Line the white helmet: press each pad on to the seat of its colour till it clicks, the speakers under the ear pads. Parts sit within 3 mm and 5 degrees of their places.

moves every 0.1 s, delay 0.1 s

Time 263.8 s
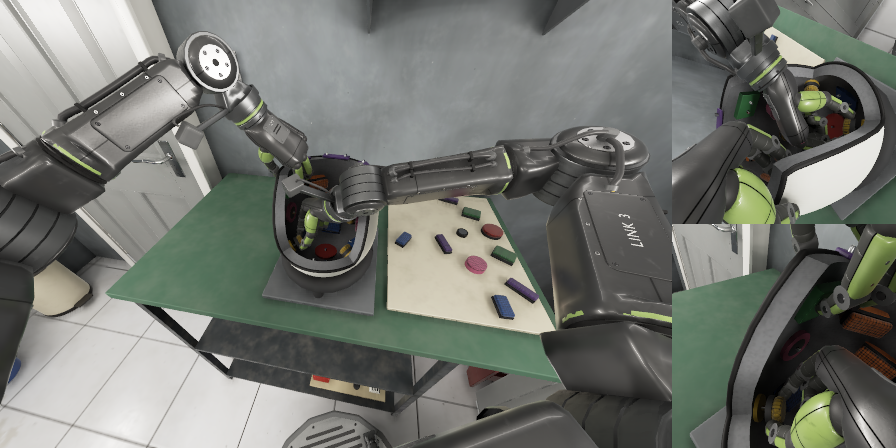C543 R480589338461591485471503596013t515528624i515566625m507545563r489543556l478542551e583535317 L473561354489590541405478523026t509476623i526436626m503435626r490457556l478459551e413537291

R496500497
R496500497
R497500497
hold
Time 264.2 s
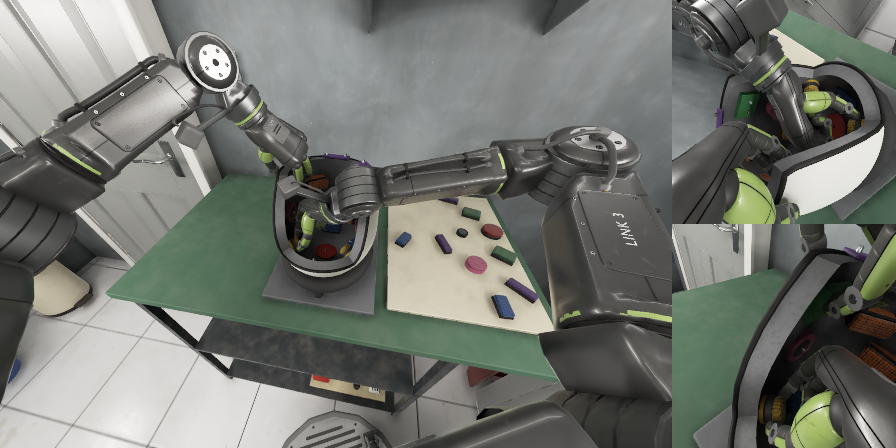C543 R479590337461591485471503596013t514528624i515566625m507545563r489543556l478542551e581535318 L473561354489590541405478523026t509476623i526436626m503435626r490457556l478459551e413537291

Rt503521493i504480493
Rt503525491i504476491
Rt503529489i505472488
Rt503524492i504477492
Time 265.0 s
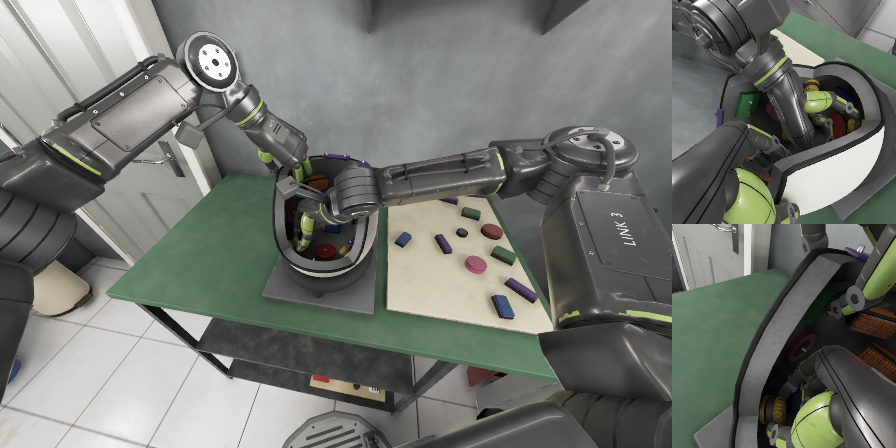C543 R478590337461591485471503596015t513527624i516568625m507545563r489543556l478542551e581535318 L473561354488590541405477523026t509476623i526436626m503435626r490457556l478459551e413537291

Ri499503500
Rt500496500m500499502r500499502l500499501
Rm500499504r500498502l501498502
Rt501497500r500498502
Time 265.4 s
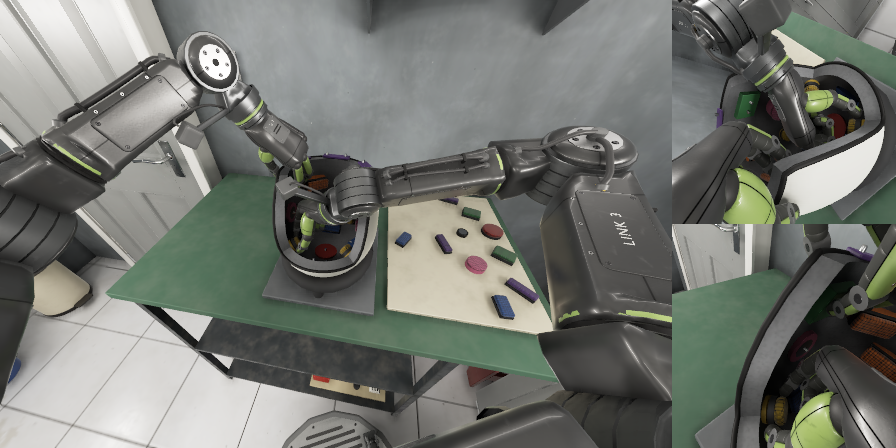C543 R478590337461591485471503596020t514523624i515571625m507545564r490543556l478541551e581535318 L473561354489590541405478523026t509476623i526436626m503435626r490457556l478459551e413537291

R503498500r500500502l501500502
R507496502t501497501
R509495503t500499500i500501500m500500502r500500502l500500502
R508496502t501505501i500496501m500499508r500498507l501499506
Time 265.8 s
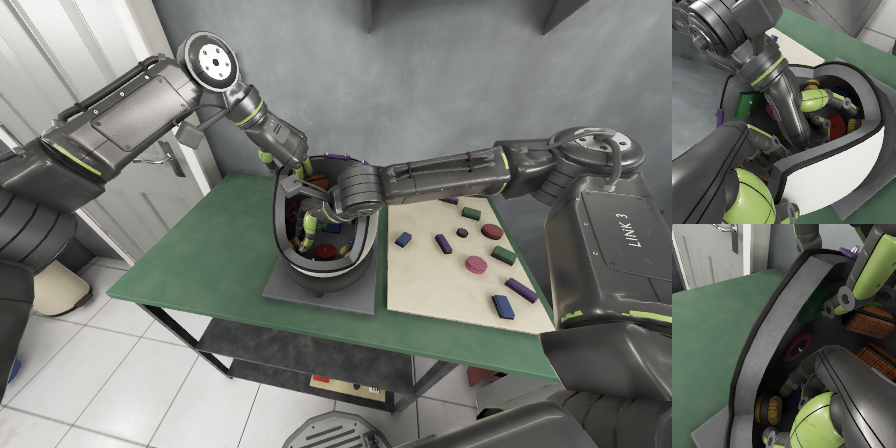C543 R480589338461591485471503596023t515520624i515571625m507544567r490542559l478541554e582535317 L473561354489590541405478523026t509476623i526436626m503435626r490457556l478459551e413537291

R506497498t500512500i500490500 Lt512447470
R504498494i500490500
R502498493t501514497i502486497m500501500r500500501l500500501
R502499493t500503500i500498500m500501500r500500501
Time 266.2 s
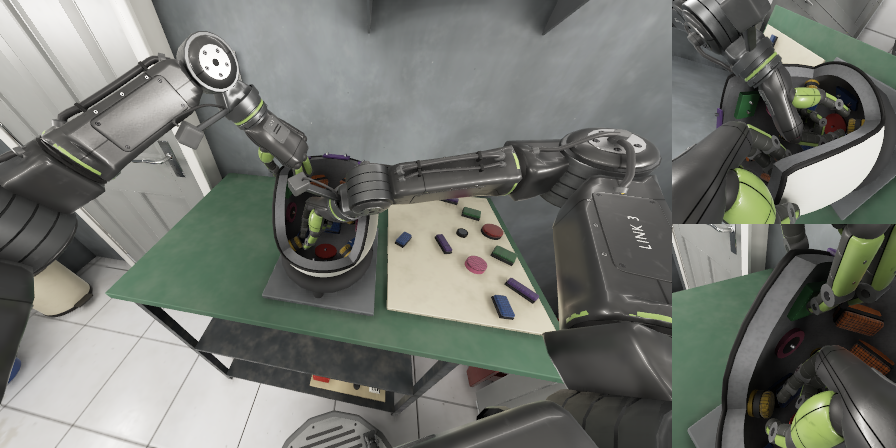C543 R483588337461591485471503596007t515530624i515563625m507543574r490540566l479539559e585535316 L473561354489590541405477523026t510476623i526436626m503435626r490457556l478459551e413537291

R501499495t501513496i502487496m500500499r500500499l500500499
Rt503527487i505473486m500500497r500500497l500500497
R498500498t501503499i501496499m499500500r500501500l501500500
R497500497t499491503i498510503m499500502r500500502l500500501
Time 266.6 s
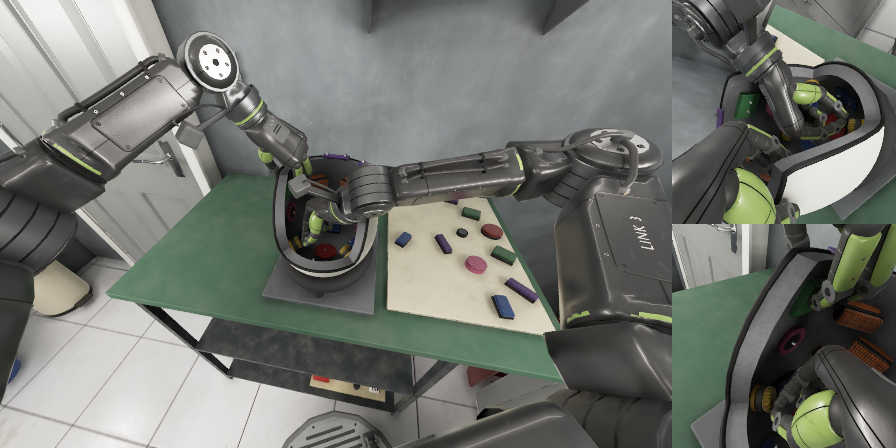C543 R483588336461591485471503596000t515542621i517551622m507544572r490540564l478539558e586535315 L473561354489590541405477523026t510476623i526436626m503436626r490457556l478459551e413537291

R496500497t500490503i498511503m500500502r500500502 L501503497
R495501496i498510503m500500501l500500501 L502504497
R494502496t500497501i499508502 L502505497
R493502495 L502505496
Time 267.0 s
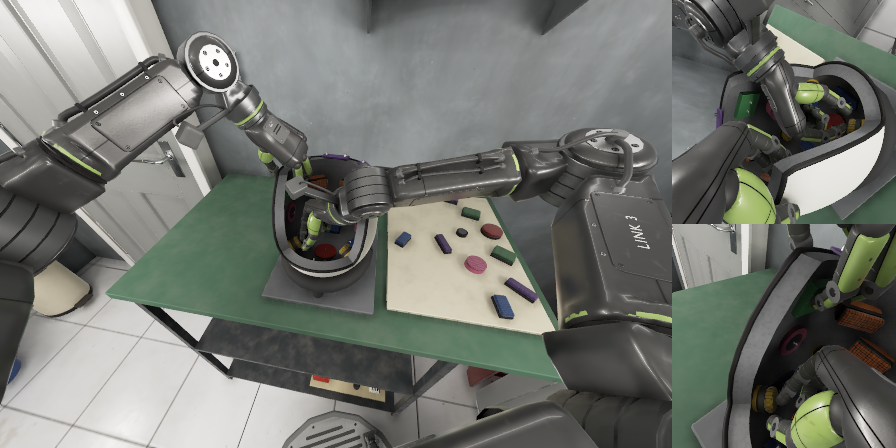C543 R482589336461591486472503596005t515532624i515561625m506544574r490540566l478539559e585535316 L473561354488590541405477523026t510477623i526436626m503436626r490457556l478459551e413537291

R492503494e492497503 L503506496
R492503493i500500501e492498503
R492502493i500497500
Ri501494500
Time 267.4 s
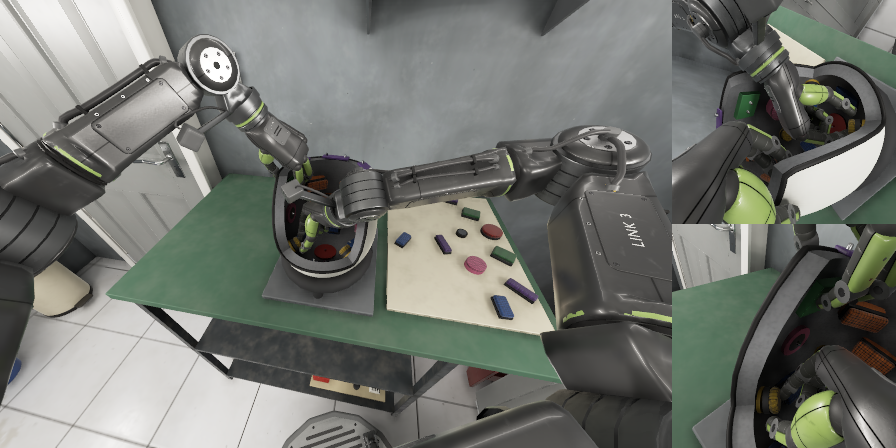C543 R481590335461591487473503596009t515532624i514568627m506544574r490540566l479539560e583535317 L473562354488590541405477523026t509478623i525437626m503437626r490457556l478459551e412538291

Ri501493499
Ri501492499
Ri501491498
R493502493i502490498 L503506497
R492502493i502490497
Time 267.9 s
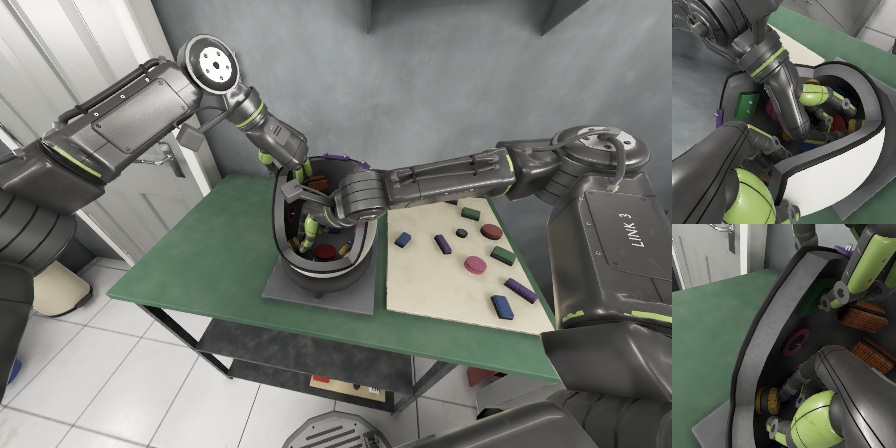C543 R481590335461591487473502596008t515532624i514567627m506544574r490540566l479539560e583535317 L473562354488590541405477523026t509478623i525437626m503437626r490457556l478459551e412538291

R491502492i502489497 Lt512446472i494528487m501526485
Rt500501500i502489497 L503507497
R491502491i502488497
Ri502487497
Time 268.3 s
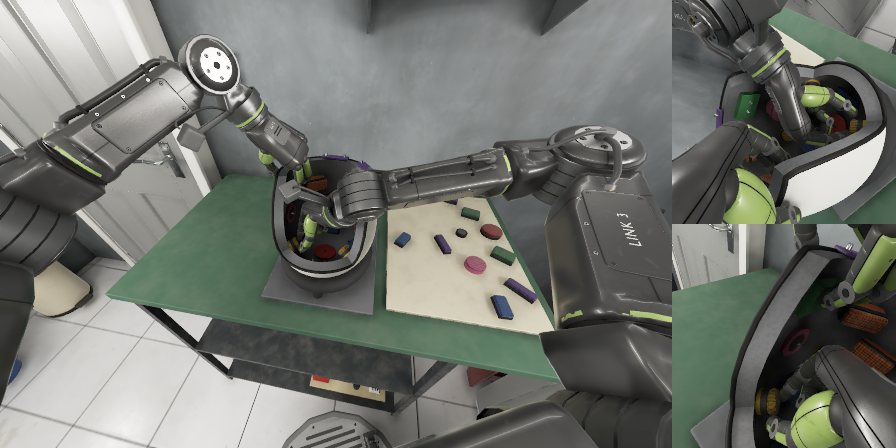C543 R480590336461591487474502596008t515532624i515566626m506544574r490540566l479539560e582535317 L473562354488590541405477523026t510480624i523439625m507439625r490457556l478459551e412538291

Ri502486497
Ri503486496
R492502492t500495500i502490496 L501506497
R497500495499498500500i502491496 L499504497
R502497498500500499500 L498502498
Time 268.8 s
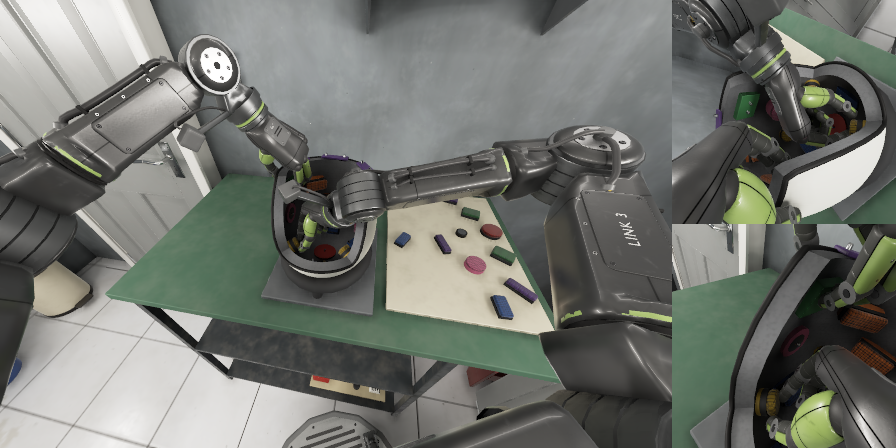C543 R480590336461591487474502596009t515530624i515565625m506544574r490540566l479539560e581535317 L473562354488590541406477523026t510480624i523439625m507439625r490457556l478459551e412538291

R508491497503501497500 L498501498
R513484494506501493500t500494500i501498498
R516476494509503490500t500491500i499514502 L499501497
R517470495512505488500i498517503
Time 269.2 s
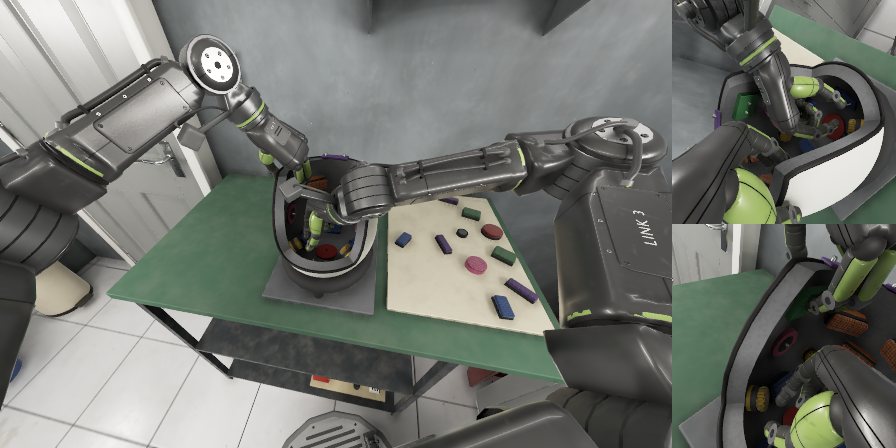C543 R485585335468595494476498597011t515525624i517559623m506544574r490540566l479539560e584532316 L473562354488591541406477524026t510479624i523438625m507439625r490457556l478459551e413538291

R515467502514505491500e497473491
R512466510515505495500i499506501e500477490
R510468515514506499500
R509471518513507503500
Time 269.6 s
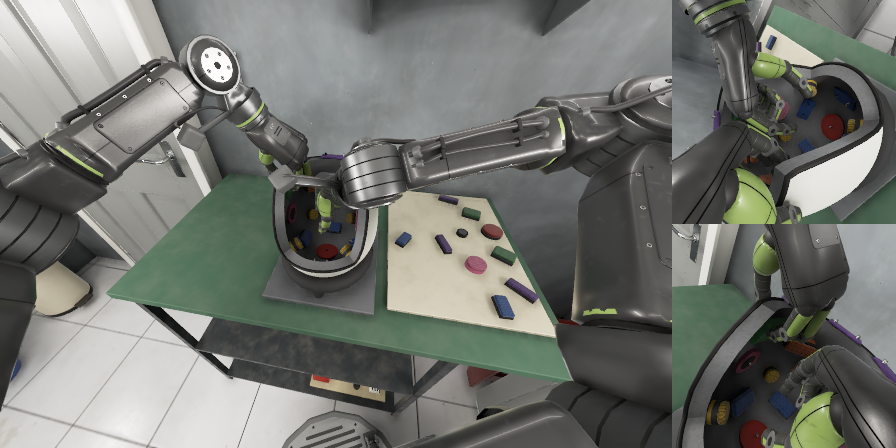C543 R492571339479596517483479596025t515519624i515575626m506544574r490540566l479539560e583521312 L473562354488591541405477523026t511480624i523438625m507439625r490457556l478459551e413538291

R512471522513509507500
R515470524513511509500
R523470527514516512500
R530471529513519514500e516504493
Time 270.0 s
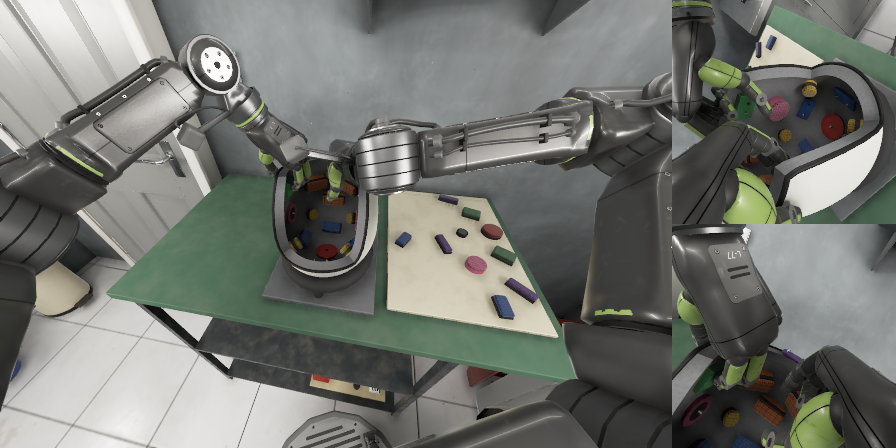C543 R498558350473588539502460592026t515519624i515575626m506544574r490540566l479539560e587520309 L473562354488591541406477524026t511480624i523438625m507439625r490457556l478459551e413538291

R535477527511519513500e516505493
R538484525509518510500e515508494
R537492521507516505500e512508495
R535499517504515501500e510506496
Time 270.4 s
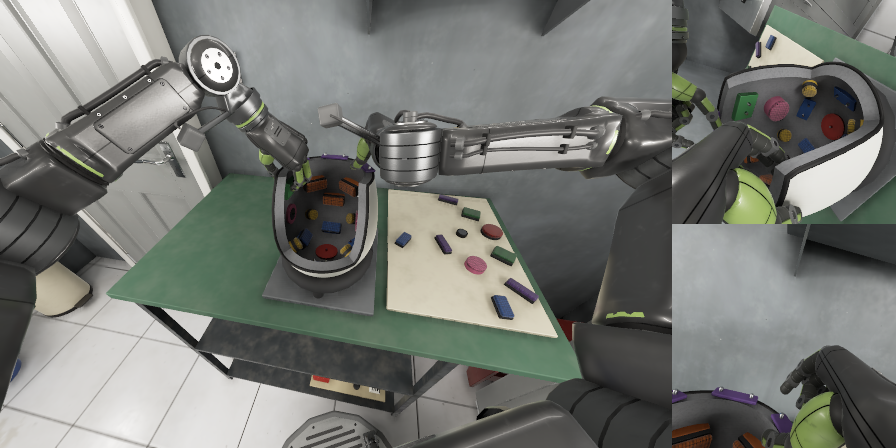C543 R514549363472575560534450579026t515519624i515575626m506544574r490540566l479539560e595522306 L473562354488591541406477524026t511480624i523438625m507439625r490457556l478459551e413538291

R536505515501514498500e508506497
R539511514498514495500e509507497
R544519513494515492500e509506496
R547524512491515489500
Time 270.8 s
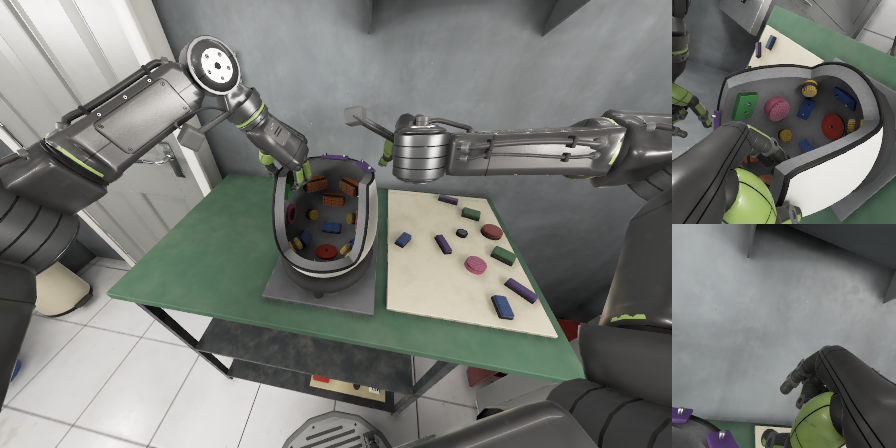C543 R532553370489576564548448571026t515519624i515575626m506544574r490540566l479539560e599525303 L473562354488591541406477524026t511480624i523438625m507439625r490457556l478459551e413538291

R548528511488514487500
R547531509485512487500
R545532506483511487500e504505499
R541533504482509487500e500503501
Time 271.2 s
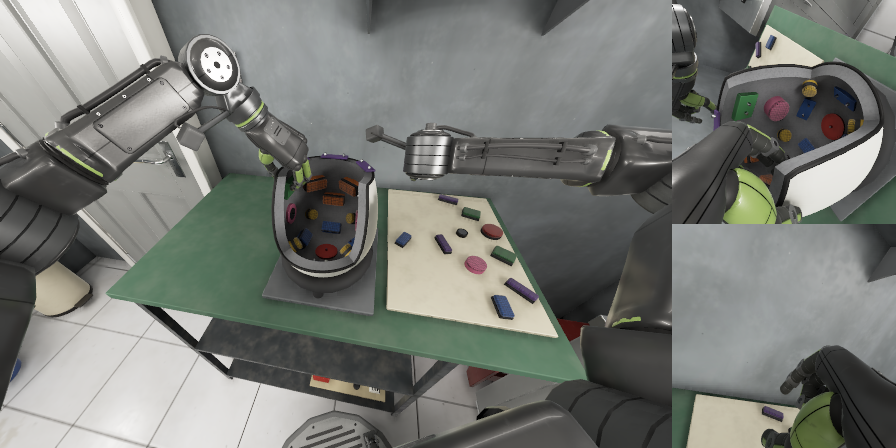C543 R554566375515587547553453570026t515519624i515575626m506544574r490540566l479539560e603529302 L473562354488591541406477524026t511480624i523438625m507439625r490457556l478459551e413538291

R536530502483507488500e498504503
R531527501485506490500
R527523500486504491500 Lt510445471i496527486
R526524499484503491500
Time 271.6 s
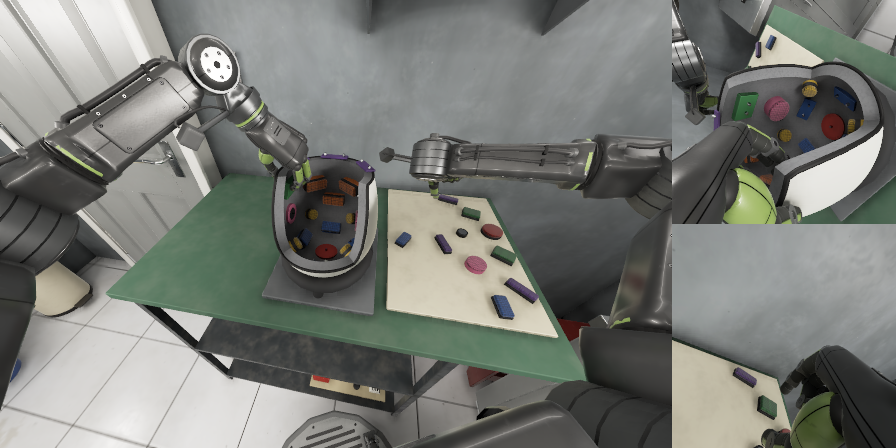C543 R571580375534592521554463576026t515519624i515575626m506544574r490540566l479539560e603531302 L473562354488591541406477524026t511480624i523438625m507439625r490457556l478459551e413538291

R529528499481502490500
R533534498478502490500
R534536498477501490500
R532534497477500491500
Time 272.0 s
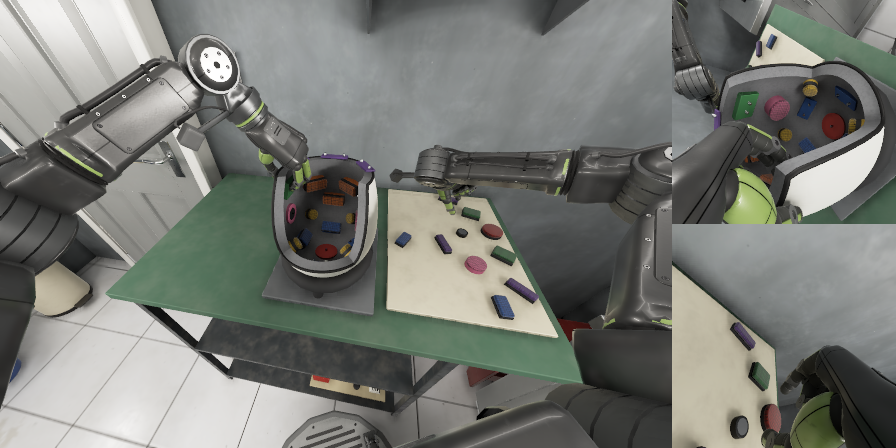C543 R585594374548587491552480583026t515519624i515575626m506544574r490540566l479539560e602535304 L473562354488591541405477523026t511480624i525439625m508439625r490457556l478459551e413538291

R527531497481499493500e495518508
R520526497486499495500e498520505
R511520497492499497500e497516505
R503514498
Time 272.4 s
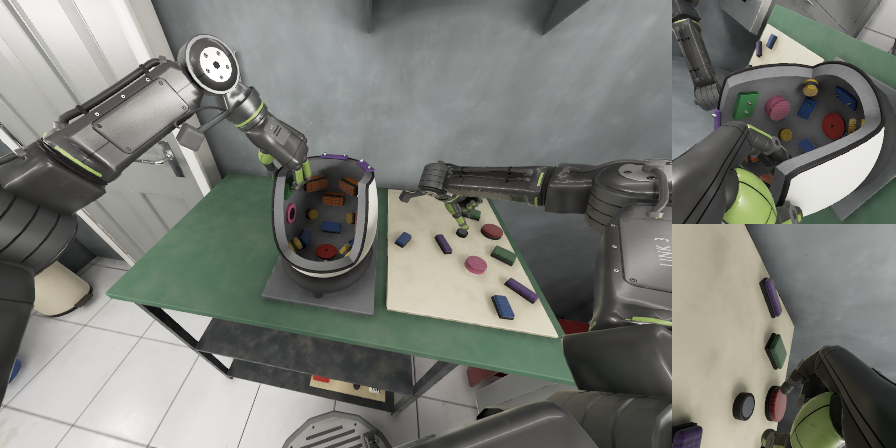C543 R596607373556577469550498586026t515519624i515575626m506544574r490540566l479539560e600542307 L473562354488591541405477523026t511480624i525439625m508439625r490457556l478459551e412538291

R499506499
hold
R499498498
hold
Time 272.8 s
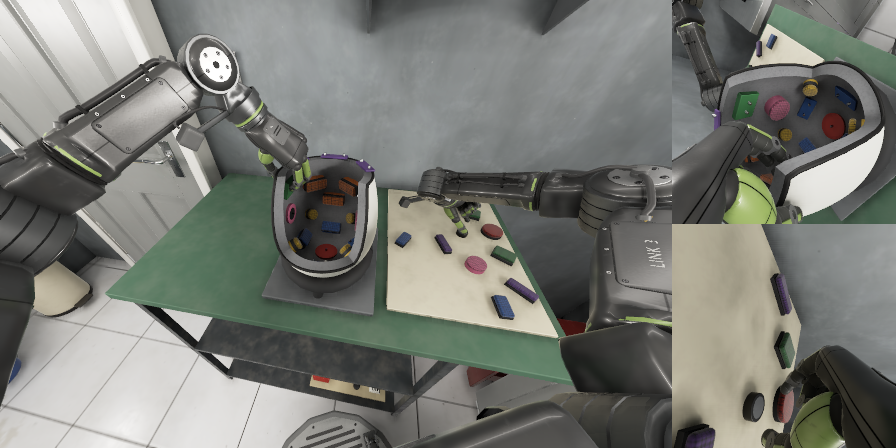C543 R596610373556577469550498587026t515519624i515575626m506544574r490540566l479539560e600544308 L473562354488591541405477523026t511480624i525439625m508439625r490457556l478459551e412538291

R500499499
R499505499
R498511498 L501501497
R499512498
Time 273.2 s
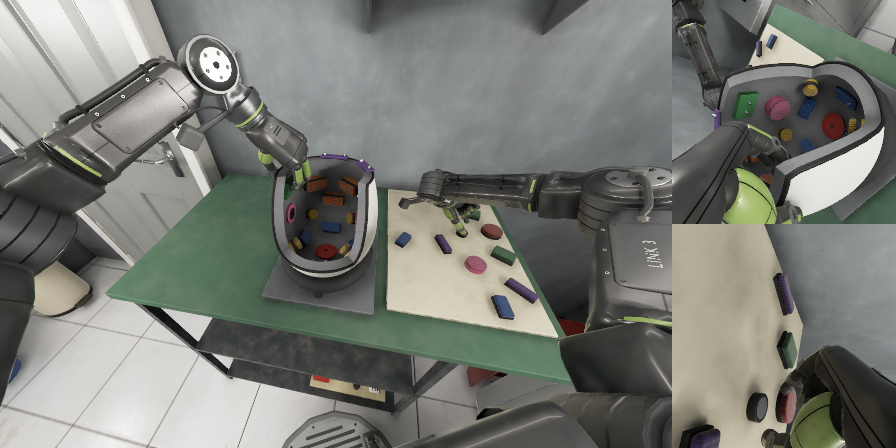C543 R596612373556577469550498587026t515519624i515575626m506544574r490540566l479539560e600545308 L473562354488591541405477523026t511480624i525439625m508439625r490457556l478459551e412538291

R499510498t500503500i500498500
R499507499t501507499i501494499m500500499r500500499l500500499 L502501497
R500505499t500506500i500495500m500499500r500501500l501500500 L502502497
Ri500495500m500500501r500500501
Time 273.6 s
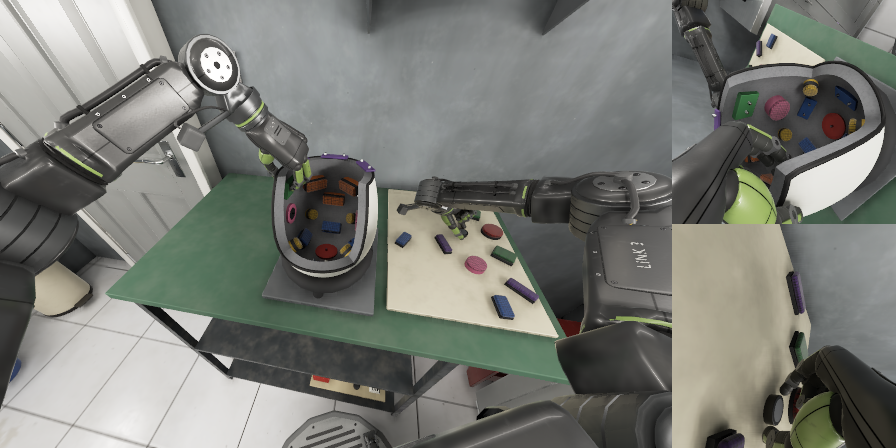C543 R596617373556577469550498587020t515523624i515572625m506544574r490540566l478539559e599547309 L473562354488590541405477523026t511480624i525439625m508439625r490457556l478459551e413538291

Rt500503500m500500501r500500501l500500501
Rt501504500i500496500
Rt502516496i502484496m500500498r500500498l500500499
Rt503529490i504471489m500500497r500500497l501500497
